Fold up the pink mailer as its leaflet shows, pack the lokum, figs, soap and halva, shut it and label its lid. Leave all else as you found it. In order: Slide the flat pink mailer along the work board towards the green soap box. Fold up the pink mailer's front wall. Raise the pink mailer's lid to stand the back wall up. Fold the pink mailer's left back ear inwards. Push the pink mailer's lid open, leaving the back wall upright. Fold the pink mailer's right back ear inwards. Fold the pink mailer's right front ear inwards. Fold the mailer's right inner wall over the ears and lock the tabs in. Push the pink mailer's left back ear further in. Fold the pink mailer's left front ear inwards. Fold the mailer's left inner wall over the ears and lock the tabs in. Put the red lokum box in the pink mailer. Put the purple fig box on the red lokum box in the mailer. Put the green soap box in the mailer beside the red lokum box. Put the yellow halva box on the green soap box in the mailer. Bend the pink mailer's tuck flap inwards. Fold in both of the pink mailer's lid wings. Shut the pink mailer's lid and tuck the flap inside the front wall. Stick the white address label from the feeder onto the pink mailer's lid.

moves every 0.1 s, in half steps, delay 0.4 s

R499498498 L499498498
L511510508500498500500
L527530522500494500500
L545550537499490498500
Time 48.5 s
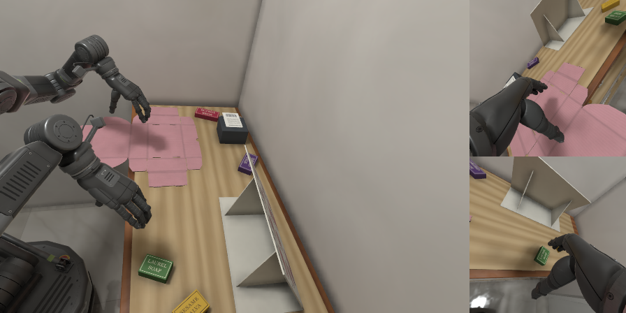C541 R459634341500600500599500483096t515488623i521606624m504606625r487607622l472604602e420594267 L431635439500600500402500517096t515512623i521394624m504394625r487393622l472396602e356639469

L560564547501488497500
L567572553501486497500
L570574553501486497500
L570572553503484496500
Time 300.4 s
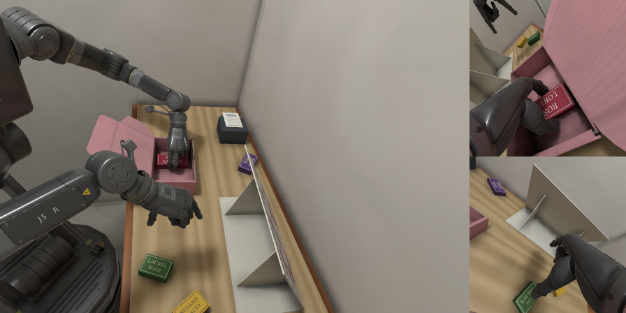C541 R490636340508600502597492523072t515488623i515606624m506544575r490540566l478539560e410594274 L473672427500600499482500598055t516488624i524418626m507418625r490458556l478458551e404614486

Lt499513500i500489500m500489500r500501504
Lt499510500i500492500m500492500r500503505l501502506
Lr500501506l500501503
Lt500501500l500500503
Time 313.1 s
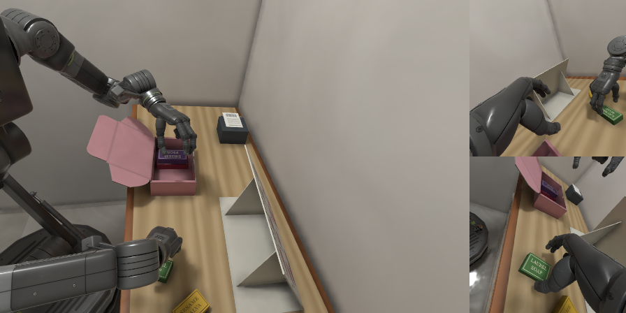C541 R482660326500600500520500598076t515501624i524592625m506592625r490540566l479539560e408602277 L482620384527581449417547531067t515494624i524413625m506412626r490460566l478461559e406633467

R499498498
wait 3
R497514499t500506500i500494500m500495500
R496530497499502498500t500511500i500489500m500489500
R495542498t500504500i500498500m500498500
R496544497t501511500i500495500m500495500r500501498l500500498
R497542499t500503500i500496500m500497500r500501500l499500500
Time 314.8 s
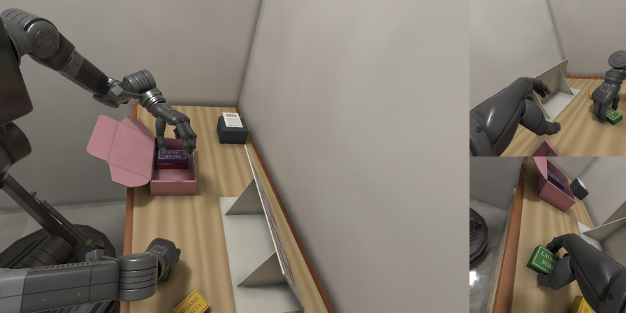C541 R482673326500600500521500598048t515517624i524580625m506580625r490540565l479539559e407608281 L482620384527581449417547531067t515494624i524413625m506412626r490460566l478461559e406633468

Rt502523496i499489498m500490497r500500497l501500497
Rt501521496i499489499
R499484498t501522496i499489499m500489498r500500497l501500498e502488492
R499462498r500500497l501500498e502478483
R499438498500508500500l500500498e496472468
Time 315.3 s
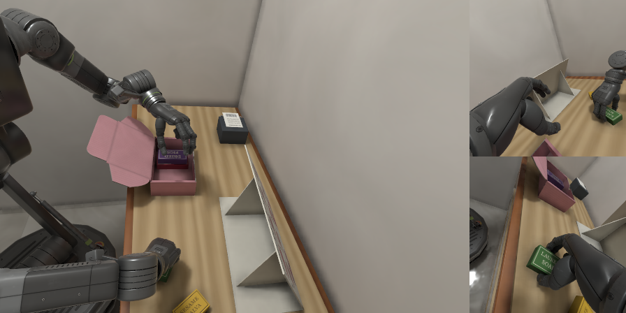C541 R482673326500600500521500598046t515518624i524578625m506579625r490540565l479539558e407608281 L482620384527581449417547531067t515494624i524413625m506412626r490460566l478461559e406633468

R497422495500522500500t502521495r500500497l500500498e489470454
R499428489500538500500e480472445
R499450485502554499500r500501497l500501498e472478444
R498474483503564501500e471484450 L497498499
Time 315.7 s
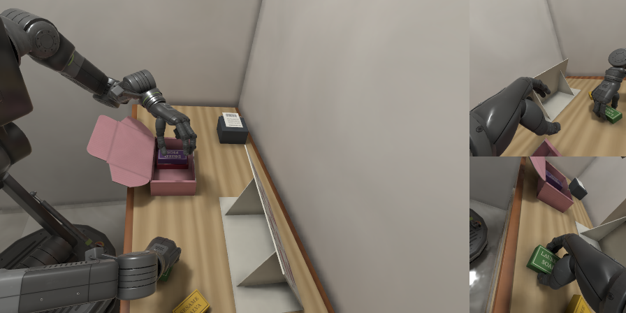C541 R482668326500600500522500598045t515518624i524578625m506578625r490540561l479539555e407605278 L482620384527581449417547531067t515494624i524413625m506412626r490460566l478461559e406633467

R499482482502568499500
R500486484500568500500i499488498r499501498l500501499
R500486484500568500500
R500484484503570501500
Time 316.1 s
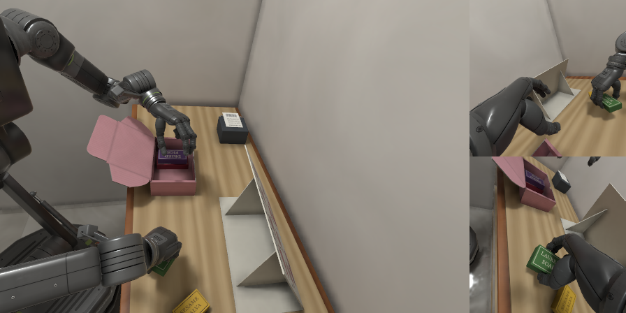C541 R482656323500600500550500586045t515519624i524578625m506578625r490541558l479540553e402600266 L482620384527581449417547531067t515494624i524413625m506412626r490460566l478461559e406633468

R500486484502568499500
R499486482500568500500i499489498r500502499l500501499
R499486482500568500500
R500486484500570500500
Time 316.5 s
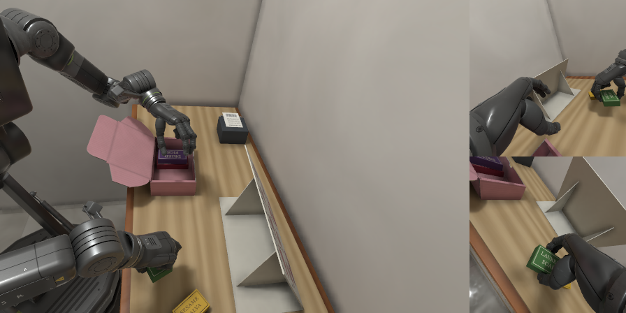C541 R482654320500600499585500553045t515518624i524578625m506578625r490542556l478541552e399598261 L482620384527581449417547531067t515494624i524413625m506412626r490460566l478461559e405633468

R500486484500570500500e517506523
R500486484500568500500e523502526
R499486482500568500500
R500488484500562500500
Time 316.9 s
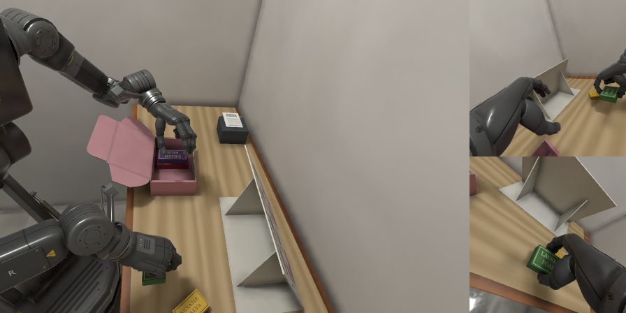C541 R482651317500600500600500507045t515518624i524578625m507578625r490543556l478542551e399600262 L482620384527581449417547531067t515494624i524413625m506412626r490460566l478461559e405633468

R500490487498548501500
R498492492499530503500
R498496496501514502500
R499498498500504500500
